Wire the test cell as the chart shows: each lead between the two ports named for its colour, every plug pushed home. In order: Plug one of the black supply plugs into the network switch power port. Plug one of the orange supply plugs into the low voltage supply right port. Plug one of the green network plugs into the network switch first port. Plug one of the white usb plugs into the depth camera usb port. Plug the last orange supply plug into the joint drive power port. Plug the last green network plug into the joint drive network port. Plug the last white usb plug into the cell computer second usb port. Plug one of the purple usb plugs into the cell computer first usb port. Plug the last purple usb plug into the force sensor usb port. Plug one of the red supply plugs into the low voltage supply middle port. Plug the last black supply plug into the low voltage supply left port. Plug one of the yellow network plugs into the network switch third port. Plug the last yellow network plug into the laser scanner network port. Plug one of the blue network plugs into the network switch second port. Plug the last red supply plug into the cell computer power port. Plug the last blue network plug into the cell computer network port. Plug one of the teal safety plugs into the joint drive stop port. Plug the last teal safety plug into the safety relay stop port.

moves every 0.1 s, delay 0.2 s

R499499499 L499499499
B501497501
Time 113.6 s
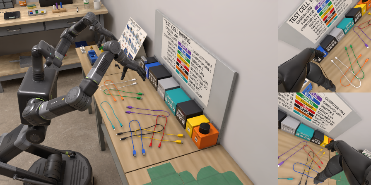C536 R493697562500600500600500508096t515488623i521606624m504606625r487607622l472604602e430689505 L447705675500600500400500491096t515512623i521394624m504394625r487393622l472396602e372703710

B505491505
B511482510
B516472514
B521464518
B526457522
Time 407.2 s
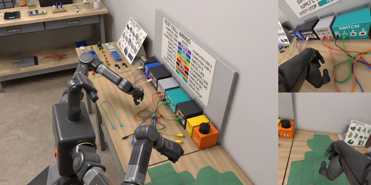C536 R537730453504597526599500484008t518530607i518564608m507543574r490541566l478539560e486713375 L503771598515599491447500415010t517471606i518435608m507456574r490460566l478461559e418708625

L494501479500521500500
L494501479500521500500
L494501479500521500500
L494501480501521500500
L494501479501521500500
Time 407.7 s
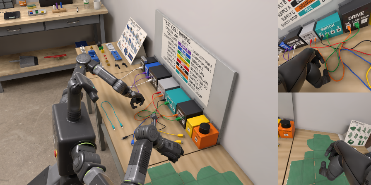C536 R537730453504597526599500484008t518530607i518564608m507543574r490541566l478539560e486713375 L500773588510599487421500439010t517471606i518435608m507456574r490460566l478461559e413711627

L494501480500521500500
L494501479500521501500e495499501
L494501479500522501500e497498500
L495501479501521500500e499497500
L494501480500521500500
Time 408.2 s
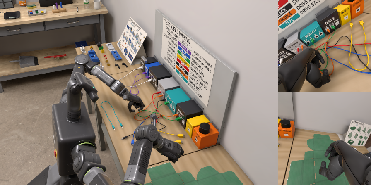C536 R537730453504597526599500484008t518530607i518564608m507543574r490541566l478539560e486713375 L497773578504599486404500472010t517471606i518435608m507456574r490460566l478461559e411711627

L494501479500521500500
L494501479500521500500
L494502479501521500500
L494501479501521500500
L495501479500521500500
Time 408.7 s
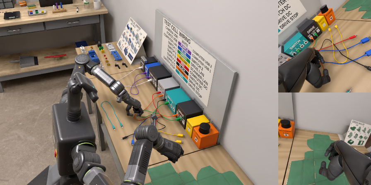C536 R537730453504597526599500484008t518530607i518564608m507543574r490541566l478539560e486713375 L494775567499599487400500508010t517471606i518435608m507456574r490460566l478461559e412711627

L495501479500521500500
L494501479500521500500e512496497
L494501479500521499500e512496497
L494501479500521499500e513496497
L494502480500521499500
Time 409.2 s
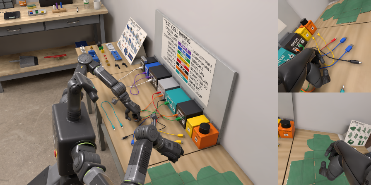C536 R537730453504597526599500484008t518530607i518564608m507543574r490541566l478539560e486713375 L492775557495599489410500543010t517471606i518435608m507456574r490460566l478461559e417710626

L494501479501522500500
L494502479501521500500
L494501479500521499500
L494501480500520499500
L494501484500517500500
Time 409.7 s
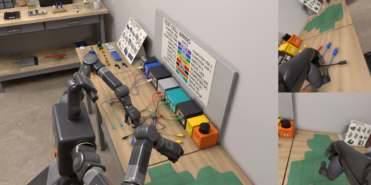C536 R537730453504597526599500484008t518530607i518564608m507543574r490541566l478539560e486713375 L489777546492599493431500572010t517471606i518435608m507456574r490460566l478461559e426710624

L496500488500512500500
L497500494
L498499497500502500500
L499499500500501500500
Le500498500
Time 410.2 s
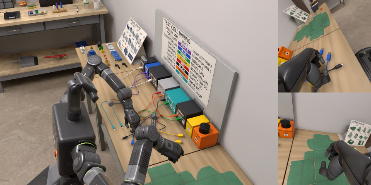C536 R537730453504597526599500484008t518530607i518564608m507543574r490541566l478539560e486713375 L487777541491599495445500583010t517471606i518435608m507456574r490460566l478461559e431711623

hold
hold
hold
hold
hold
L499500501
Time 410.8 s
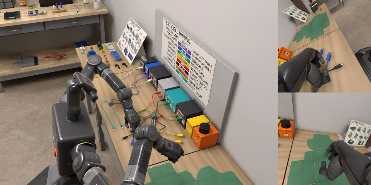C536 R537730453504597526599500484008t518530607i518564608m507543574r490541566l478539560e486712375 L488777541491599495445500584010t517471606i518435608m507456574r490460566l478461559e431711623

hold
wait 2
L497503499
L494509497500501500500
L490517495500502499500
L487521494500503499500e504505500
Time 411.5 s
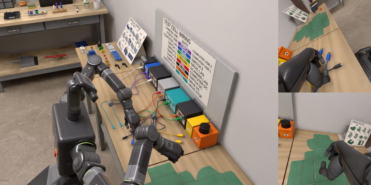C536 R537730453504597526599500484008t518530607i518564608m507543574r490541566l478539560e486712375 L487779541491599495445500584010t517471606i518435608m507456574r490460566l478461559e432711623

L488522494500503499500e505506500
L490519496500502500500e506505498
L494515497500501500500
L495512498
L497510499
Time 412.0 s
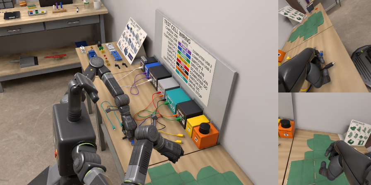C536 R537730453505597526599500484008t518530607i518564608m507543574r490541566l478539560e486713375 L482789538492600495449500586010t517471606i518435608m507456574r490460566l478461559e434714622

L498506500
hold
hold
Lt500497500i500502500
Lt500495500i500505500
hold
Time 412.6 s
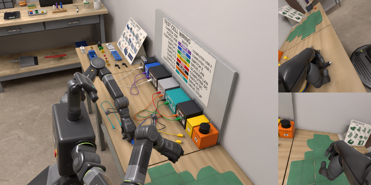C536 R537730453504597526599500484008t518530607i518564608m507543574r490541566l478539560e486713375 L482791538492600495449500586008t517470606i518436607m507456574r490460566l478461559e435715622

Li500504500
Li500504500
Lt500499501i500504501
Lt500501500i500500501
L499501501t501494496i501506496m500500499r500500499l500500499
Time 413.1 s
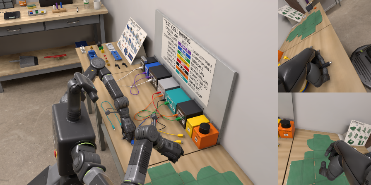C536 R537730453504597526599500484008t518530607i518564608m507543574r490541566l478539560e486713375 L482791538492600495449500586002t517466606i518441608m507456574r490460566l478461559e435715622

Lt502485491i503513491m500500497r500500497l501500497
Lt503479487i504519487
Lt503482489i504517489m500500497r500500497
L499498500t503481490i504519489m500500497r500500497l500500498
L499496500m500500497l500500498
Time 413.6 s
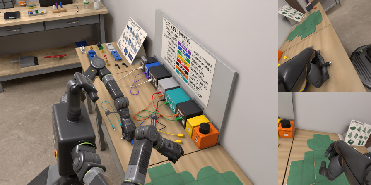C536 R537730453504597526599500484008t518530607i518564608m507543574r490541566l478539560e486713375 L482792538492600495449500586000t518463604i519443606m507456571r490460563l479461556e435715622

L499491500m500500497r500500497l500499498
L499485501t502481489i504519487m500500497r500500497l501499498
L499478501
L499473500m500500497r500499497l500499498
L499476500
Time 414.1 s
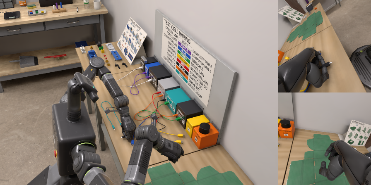C536 R537730453504597526599500484008t518530607i518564608m507543574r490541566l478539560e486713375 L482787538492600495449500586000t517463605i519443607m507456566r490460559l479460553e433714623

L499482500e496490498
L499490500t504481489i504519486m500499498r499499499l500499499e498494499
Le500498499
hold
Lr500498499
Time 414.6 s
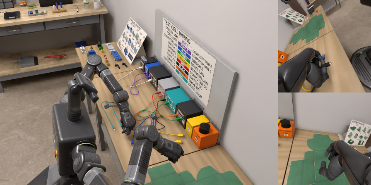C536 R537730453504597526599500484008t518530607i518564608m507543574r490541566l478539560e486713375 L481779538492600495449500586000t517463605i519443607m507455563r490458556l478458551e431710623

hold
hold
L501498505500497500500
L503496510500492501500
L505493517501486501500
L506491521501482502500
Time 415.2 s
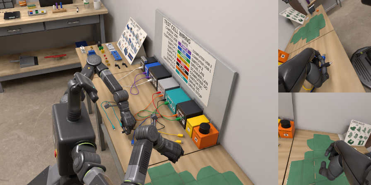C536 R537730453504597526599500484008t518530607i518564608m507543574r490541566l478539560e486713375 L482779540491599495445500583000t517463605i519443607m507455563r490457556l478458551e429710623

L507491523501480502500
L507491524501479502500e482491501
L508491524502479502500e484491501
L508490525501479502500
L507491525501479503500
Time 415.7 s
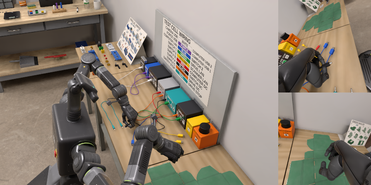C536 R537730453504597526599500484008t518530607i518564608m507543574r490541566l478539560e486713375 L486774552490599493419496558000t517463605i519443607m507455563r490457556l478458551e420707625

L507490525501479503500
L508490524501480503500
L508490524500480502500e489505503
L508491525500479502500e490505503
L507491525500479502500
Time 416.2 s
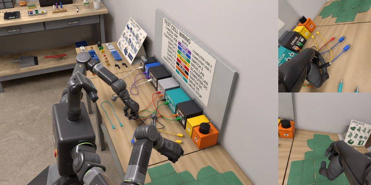C536 R537730453504597526599500484008t518530607i518564608m507543574r490541566l478539560e486713375 L490770563488599490405492530000t517463605i519443607m507455563r490457556l478458551e414708626

L507491525500479503500
L507491524500479503500
L508490525500479502500
L508490525499479502500
L507491525499479502500
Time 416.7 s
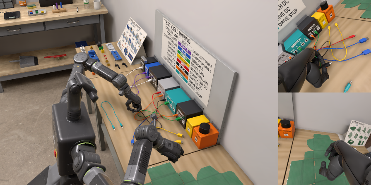C536 R537730453504597526599500484008t518530607i518564608m507543574r490541566l478539560e486713375 L494766575488598485401487494000t517463605i519443607m507455563r490457556l478458551e410708626

L507491524499479502500
L507491524499479502500e500493498
L507491524499480502500
L507495525499480502500t504482490i504519485
L507499525498479502500
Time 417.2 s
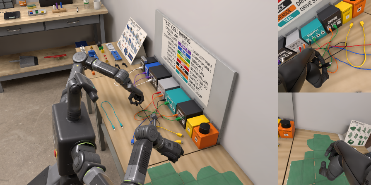C536 R537730453504597526599500484008t518530607i518564608m507543574r490541566l478539560e486713375 L498762587491597478410483460000t517463605i519443607m507455563r490457556l478458551e410706626

L507504524498479502500
L507506524498479502500e506504501
L507506524498479501500e506505501
L506506524498479501500e506505501
L506507525498479501500e506502500
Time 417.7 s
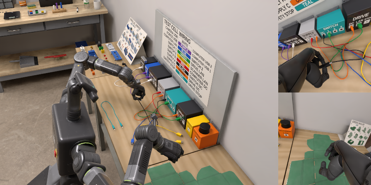C536 R537730453504597526599500484008t518530607i518564608m507543574r490541566l478539560e486713375 L502764598497596472430478432000t517463605i519444607m507455563r490457556l478458551e412707626

L506507525498479501500
L506507524498479500500
L507506524498479500500
L507506524498479500500
L506506524498479500500
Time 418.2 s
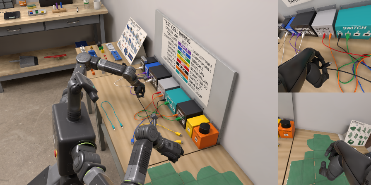C536 R537730453504597526599500484008t518530607i518564608m507543574r490541566l478539560e486713375 L505768610507595469459474413000t518463605i519444607m507455563r490457556l478458551e415708626

L506507524498479500500
L506506524498479500500
L506507523498479499500e510507500
L506506523498479499500
L506507524498479499500
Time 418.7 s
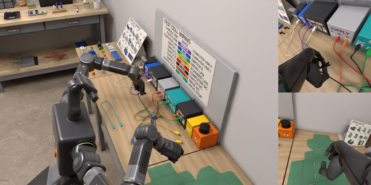C536 R537730453504597526599500484008t518530607i518564608m507543574r490541566l478539560e486713375 L509771622518594470492470405000t518463605i519444607m507455563r490457556l478458551e421710625

L507506524498479499500
L506507523498479498500
L506506522498479498500
L507506522498480498500
L509507521498482499500
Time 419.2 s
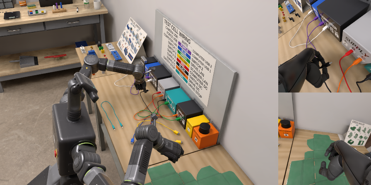C536 R537730453504597526599500484008t518530607i518564608m507543574r490541566l478539560e486713375 L513775634530592474526466409000t518463605i519444607m507455563r490457556l478458551e427712625

L514509518499487499500e522502493
L520509514500493499500
L524510511
L524510509
L519508508
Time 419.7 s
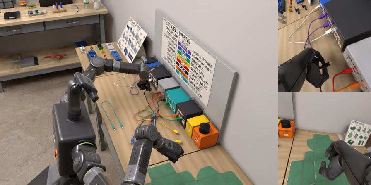C536 R537730453504597526599500484008t518530607i518564608m507543574r490541566l478539560e486713375 L522780643536591479542464417000t518463605i519444607m507455563r490457556l478458551e438714621

L514505505
L507502503
hold
hold
hold
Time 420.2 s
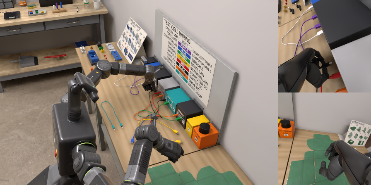C536 R537730453504597526599500484008t518530607i518564608m507543574r490541566l478539560e486713375 L528783645536591479542464416000t518463605i519444607m507455563r490457556l478458551e445717618

L500499501500501502500
L502499502499502505500t504482491i504519485
L505499502498503507500
L506499502497504508500
L506498502
L505498502499502503500
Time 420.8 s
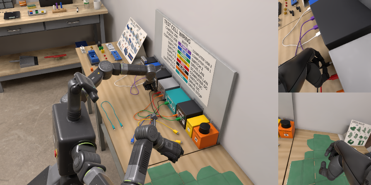C536 R537730453504597526599500484008t518530607i518564608m507543574r490541566l478539560e486713375 L529783646529593476542466416000t519464605i519444606m507455563r490457556l478458551e451719614

L503498502
Lt504480489i504518487
hold
hold
hold
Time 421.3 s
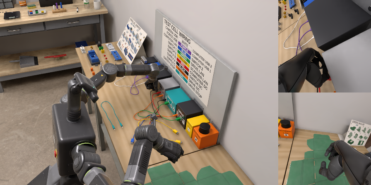C536 R537730453504597526599500484008t518530607i518564608m507543574r490541566l478539560e486713375 L531783646524593474541466415000t518464606i519444606m507455563r490457556l478458551e455720612

L501499501
hold
hold
L502499501500499499500
L503499501500498499500
L505499501500497500500
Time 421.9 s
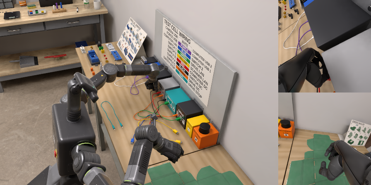C536 R537730453504597526599500484008t518530607i518564608m507543574r490541566l478539560e486713375 L531783646524593474541466416000t518464606i519444606m507455563r490457556l478458551e455720612

L507499501500496500500
L508499502
L509499502
L507499503
L505499502
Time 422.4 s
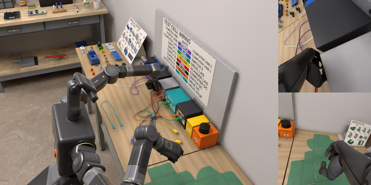C536 R537730453505597526599500484008t518530607i518564608m507543574r490541566l478539560e486713375 L533783647526593475545466418000t517464605i519444606m507455563r490457556l478458551e459722609

hold
L505499501
hold
hold
L503499500
L501499500
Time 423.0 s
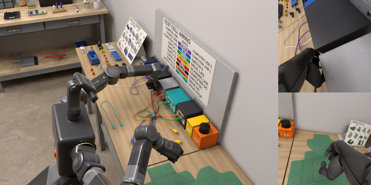C536 R537730453505597526599500484008t518530607i518564608m507543574r490541566l478539560e486713375 L533783647526593475545466418000t516464605i519444606m507455563r490457556l478458551e459722608

L499499500500500500500
L497499499
L497499499
L497499499
hold
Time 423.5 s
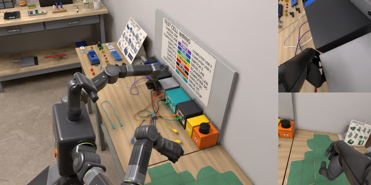C536 R537730453504597526599500484008t518530607i518564608m507543574r490541566l478539560e486713375 L533783647526593475545466417000t517464605i519444606m507455563r490457556l478458551e457721610

hold
hold
L500499501
L501499501
L502499502
L502499502t504485492i503514491
